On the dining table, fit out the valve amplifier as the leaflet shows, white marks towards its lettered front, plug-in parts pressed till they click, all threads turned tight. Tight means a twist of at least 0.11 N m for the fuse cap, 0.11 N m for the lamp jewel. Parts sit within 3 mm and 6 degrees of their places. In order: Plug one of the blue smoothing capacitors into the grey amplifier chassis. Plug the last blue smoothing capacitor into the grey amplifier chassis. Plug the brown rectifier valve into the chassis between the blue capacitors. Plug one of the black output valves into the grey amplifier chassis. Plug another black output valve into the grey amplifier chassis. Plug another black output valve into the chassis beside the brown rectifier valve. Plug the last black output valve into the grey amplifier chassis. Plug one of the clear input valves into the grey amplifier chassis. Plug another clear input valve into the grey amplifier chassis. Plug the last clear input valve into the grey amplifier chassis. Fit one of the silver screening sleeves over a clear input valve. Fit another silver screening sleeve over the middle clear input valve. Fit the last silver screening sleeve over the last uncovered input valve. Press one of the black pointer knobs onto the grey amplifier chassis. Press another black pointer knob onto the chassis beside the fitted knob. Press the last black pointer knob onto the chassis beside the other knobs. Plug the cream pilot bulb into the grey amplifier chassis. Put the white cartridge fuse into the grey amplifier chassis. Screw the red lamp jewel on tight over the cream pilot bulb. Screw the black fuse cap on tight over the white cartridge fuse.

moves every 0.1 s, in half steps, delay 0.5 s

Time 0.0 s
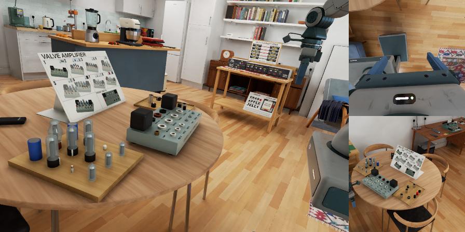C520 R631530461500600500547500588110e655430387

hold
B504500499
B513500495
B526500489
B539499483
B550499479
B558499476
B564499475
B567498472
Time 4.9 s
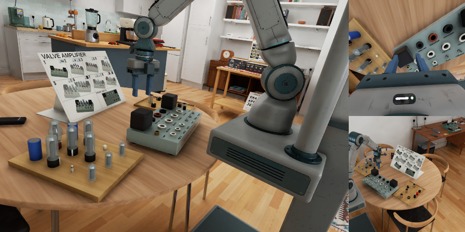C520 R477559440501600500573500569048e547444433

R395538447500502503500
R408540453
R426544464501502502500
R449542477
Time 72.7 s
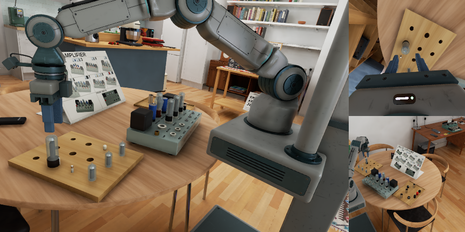C520 R432569375500600500487500599046e512484406

hold
R500508500
R500518500500498500500
R500534500500496500500
R498544501500494500500
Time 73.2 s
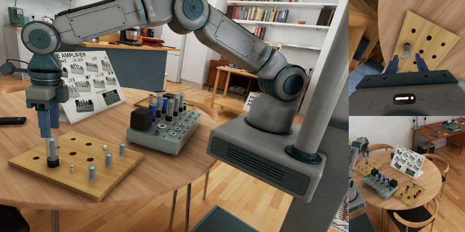C520 R431571374500600500486500599046e510488404

R500550500
R500546500500496500500
R500534500
R500522500
hold
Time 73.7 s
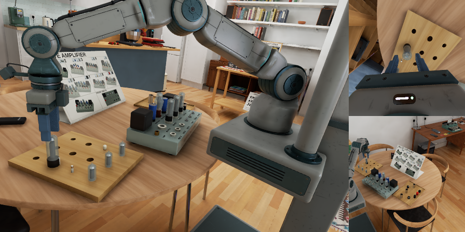C520 R431576374500600500485500599046e509490404

hold
R500500500
R500500500500500500460
R500500500500500500460
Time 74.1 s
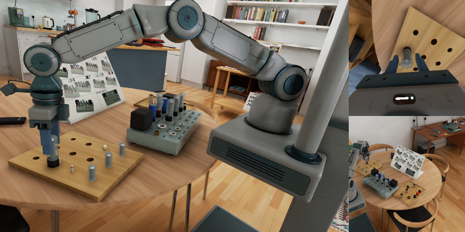C520 R431585374500600500482500598046e508494404

R501500502500500500462
hold
hold
hold
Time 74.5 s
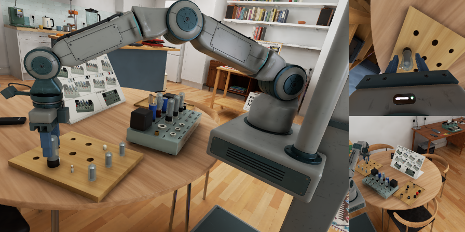C520 R431585374500600500482500598046e508495404

hold
hold
R500488500
R500476500
R504452502500502500500
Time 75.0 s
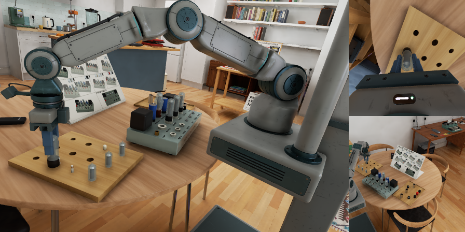C520 R431585374500600500482500598027e507495404

R509432508500504500500
R531418527500508500500
R554418547500512500500
R573426565500516500500
R585440573502518499500
R591456578502522499500
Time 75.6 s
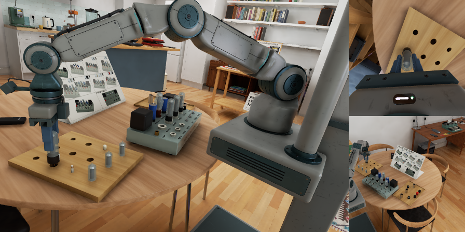C520 R431581374500600500483500598027e508492404

R596464580500524497500
R597468582499524498500
R595468583499524498500
R595468583502524499500
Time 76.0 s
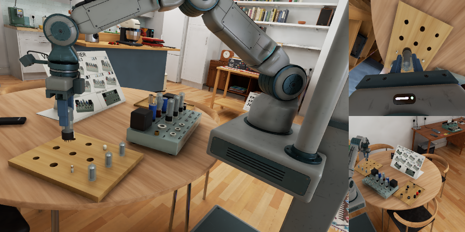C520 R441565382499600500491500600027e518472410

R594470581502526499500
R596472580502524499500
R596476580499524498500
R594490581499522498500
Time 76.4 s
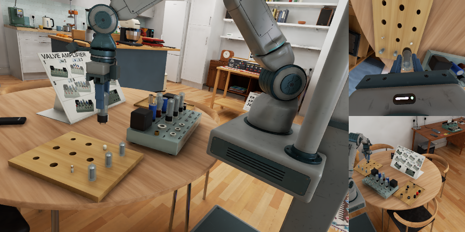C520 R460557399499600500507500600027e533453419

R589510578499520498500
R575540563502516499500
R554562547502512499500
R531568527502508499500
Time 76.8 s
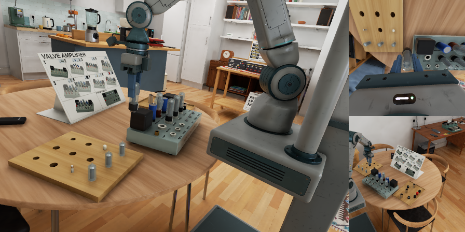C520 R480551415499600500524500597027e551441425

R515562513500506500500
R506544505
R502528503
hold
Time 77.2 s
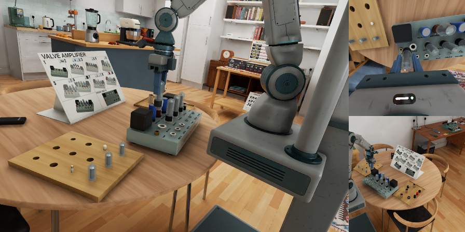C520 R498553431499600500538501593027e564436428

R500504500
hold
hold
hold
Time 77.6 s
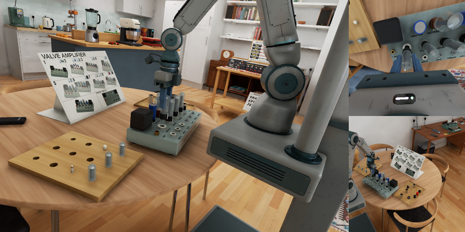C520 R502565435500600500542500591027e558438430

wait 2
R500502500
R500506500
R500510500
R500512500
R500510500
R501508502
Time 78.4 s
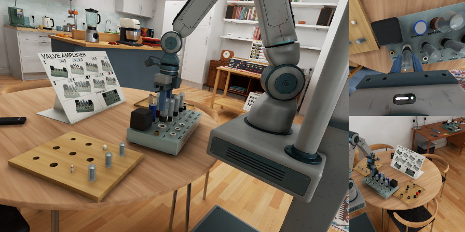C520 R502567435500600500542500591027e556439430

R501510502
R500512500
R500512500
R500512500
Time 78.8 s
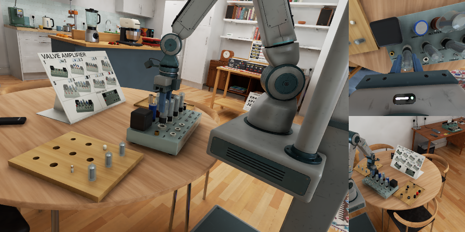C520 R502569435500600500542500591027e555440431

R500516500
R500518500
R500520500
R500522500
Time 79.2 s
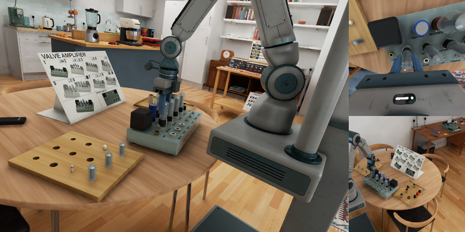C520 R502571435499600500542500591027e553441431

R500518500
hold
hold
R502506499
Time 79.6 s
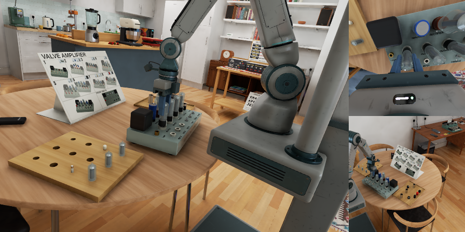C520 R502571435500600500542500591027e552441431

R502498499
R502496499
hold
hold
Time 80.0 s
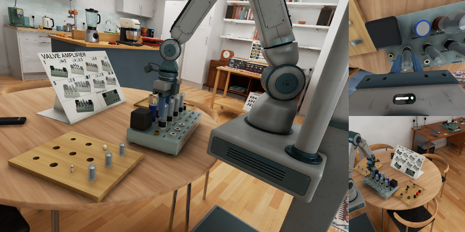C520 R502572435500600500542500591027e551441431

R500500500
hold
hold
hold
R500500500500500500512
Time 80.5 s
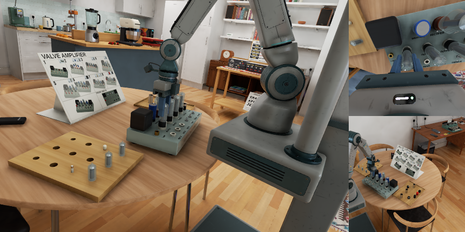C520 R502572435499600500542500591027e552441431

hold
hold
hold
hold
hold
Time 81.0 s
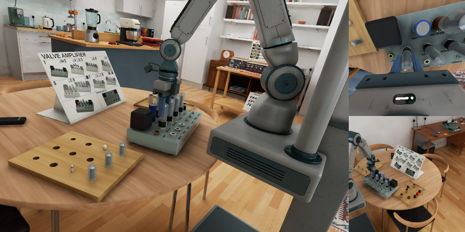C520 R502572435500600500542500591027e552441431

R502488499
R502472499
R501450502
R497434500
R491428489
R480436475500498500497
R463462450
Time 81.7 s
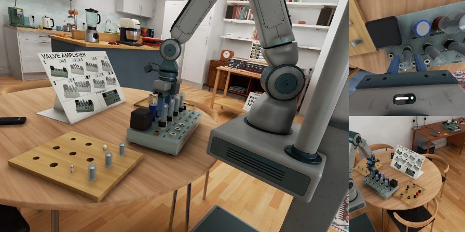C520 R502572435500600500542500591039e552441431

R446490428499496498500
R433516410500494497500
R429534406502494499500
R431548404500492500500
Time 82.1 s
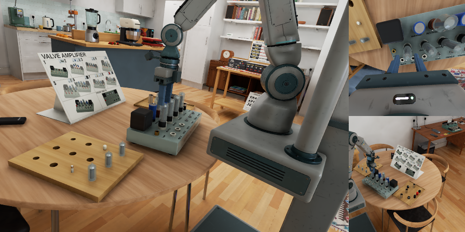C520 R501559434499600500542500591039e562437429

R434558409498492501500
R444568425498494501500
R456574440498496501500
R472570461
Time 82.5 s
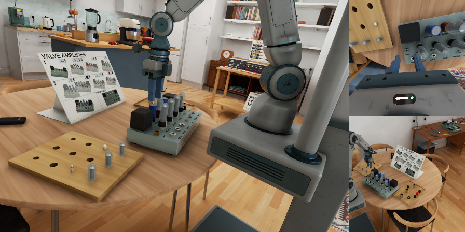C520 R489557418501600500539499592036e552441424

R483562478
R494544492
R499528498
R500512500501498502500
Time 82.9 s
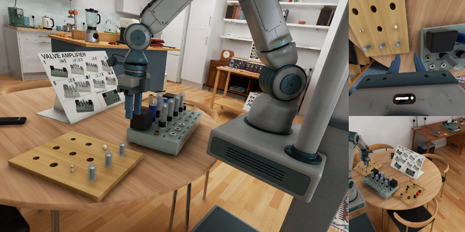C520 R478567402501600500534500594036e540448419

hold
R500500500500500500500
hold
hold
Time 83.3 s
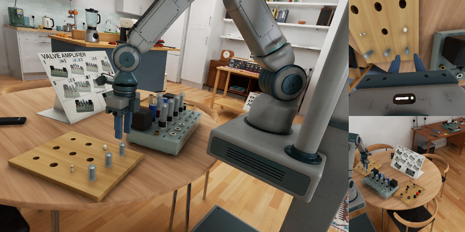C520 R474580396501600500534500594036e530457415

hold
R501510502
R501524504
R500544503
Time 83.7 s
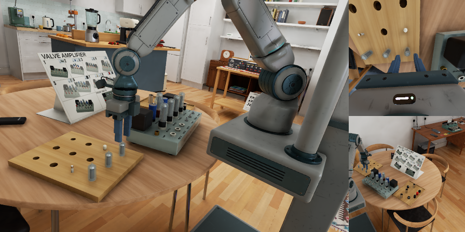C520 R474581396500600500533500594036e529457414

R498554501
R500548500
R500530500
R500512500
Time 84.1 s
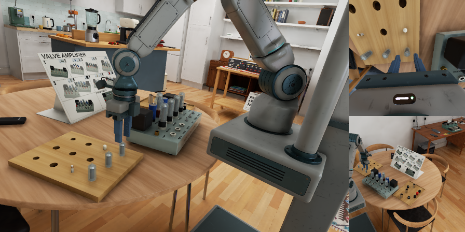C520 R474584397501600500533500594036e528459414

R500504500
hold
R501500502500500500463
hold
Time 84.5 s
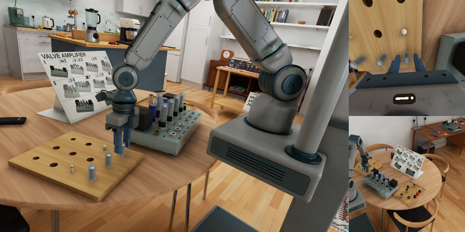C520 R473593397501600500533500594036e523464413

hold
hold
hold
hold
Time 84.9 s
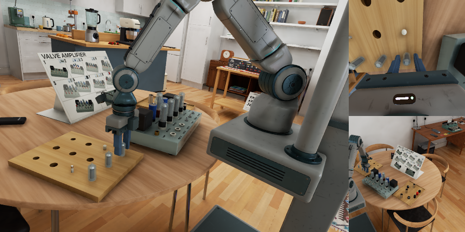C520 R473593397500600500533500594036e523464413

R500488500
R500472500
R501446502
R504424505
R513400513
R525386526
R542388544
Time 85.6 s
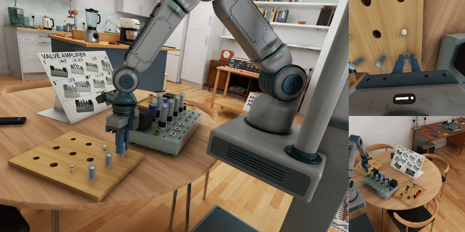C520 R473593397501600500533500594019e524464413

R558400559
R573420575
R584436584
R589452591
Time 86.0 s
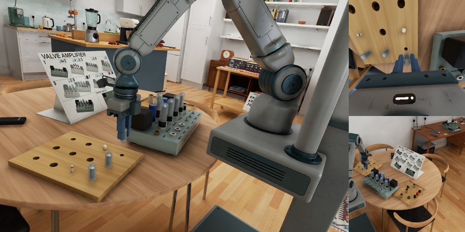C520 R474578398500600500533500594019e532455415

R590462592
R592474595
R592488595
R583520587
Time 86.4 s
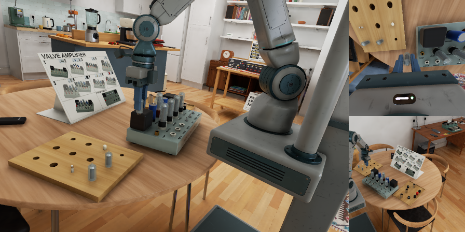C520 R488556412500600500533500594019e556439424

R572552576
R553582555
R535596536
R519592518
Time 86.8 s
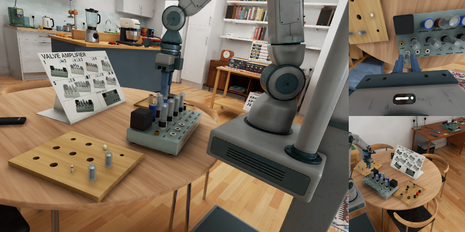C520 R504549428500600500533500594019e571433427

R507574509
R504550502
R501530502
R500514500
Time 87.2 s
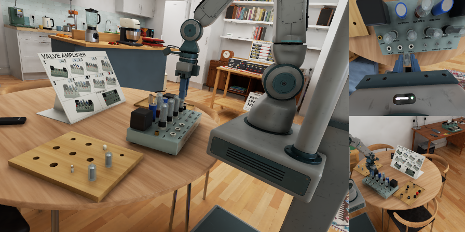C520 R520561444501600500533500594019e570434432

hold
hold
hold
hold
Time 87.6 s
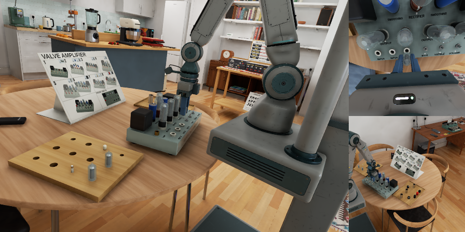C520 R522574446501600500533500594019e561438435

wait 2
R500502500
R500506500
R498510501
R500512503
R501510502
R500508500
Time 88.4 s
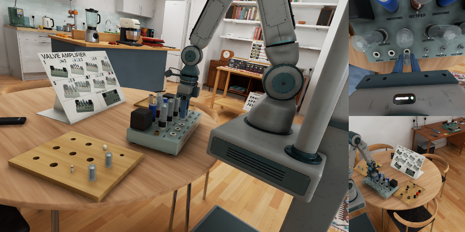C520 R522576446501600500533500594019e559438436

R500508500
R500510500
R500510500
R500512500
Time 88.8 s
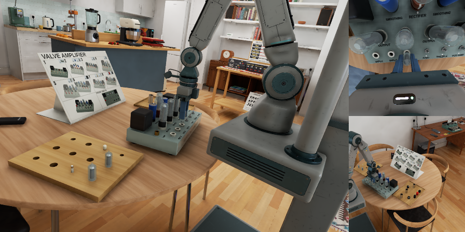C520 R521578447501600500533500594019e557439436

R500512500
R500516500
R500518500
R500518500
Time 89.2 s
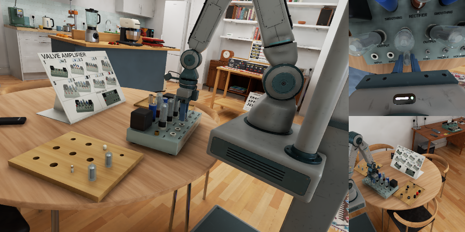C520 R521579446500600500533500594019e555440437

hold
hold
R500504500
R500498500
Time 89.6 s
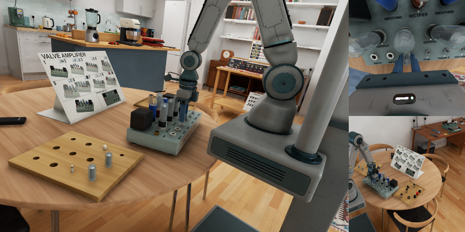C520 R521580446500600500533500594019e554441437

R500496500
hold
hold
R500500500
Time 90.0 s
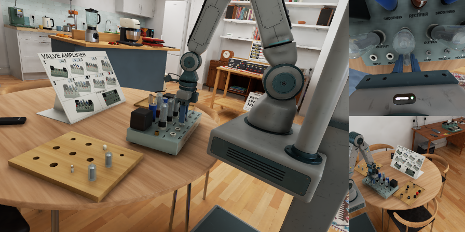C520 R521581446500600500533500594019e553441437

hold
hold
hold
R500500500500500500511
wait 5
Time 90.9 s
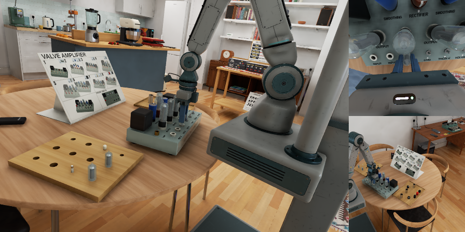C520 R521581446501600500533500594019e553441437

R500488500
R501474502
R501452502
R499434498
R491412489
R483402478498500501507
R466412456
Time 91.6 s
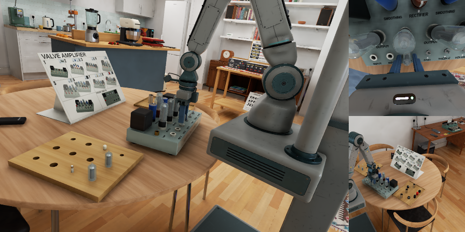C520 R521580446501600500533500594030e554441437

R447436435500500500500
R430468417
R423492408
R421510405
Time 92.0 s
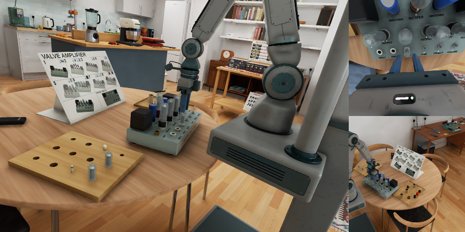C520 R521567446500600500533500594030e567435433

R419520403
R421524402
R422524403
R423524405
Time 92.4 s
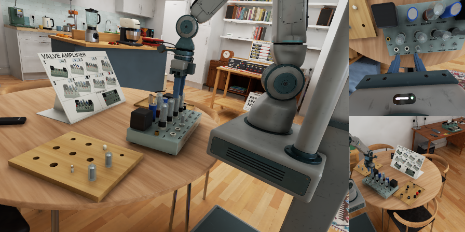C520 R511553434500600500533500594037e574433428

R422526406
R423536408
R427546413
R439558426
